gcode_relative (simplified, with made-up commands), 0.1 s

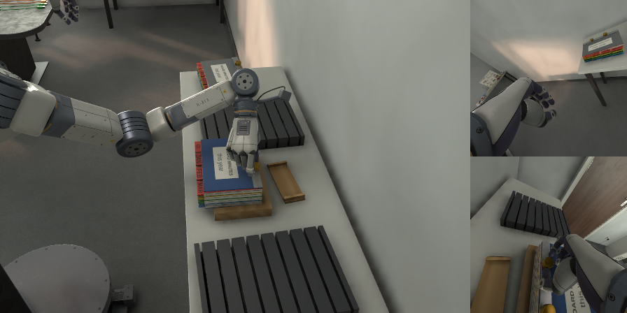R 507 -513 99, 5 -17 -98, -87 -50 5, 17, tips 17 25 107, 18 69 109, 6 44 67, -10 42 58, -22 40 53. L 499 290 283, 17 0 -99, -99 0 -17, 10, tips 15 -35 124, 21 -59 126, 4 -60 125, -12 -60 121, -28 -62 109. Base. Camera -105 -1003 818, 56 51 -65, 68 -74 0

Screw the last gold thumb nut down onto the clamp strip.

T1 G91 G1 X0.0 Y-0.7 Z-0.6 A0.4 B0.1 C7.5 S17.2
T1 M100 (index) -1.0 -0.9 -1.1
T1 M100 (middle) 0.0 -0.4 1.8
T1 M100 (ring) 0.0 -1.1 0.2
T1 M100 (little) 0.4 -0.7 1.9
T2 G91 G1 X0.0 Y0.0 Z0.0 A0.0 B0.0 C0.0 S10.1
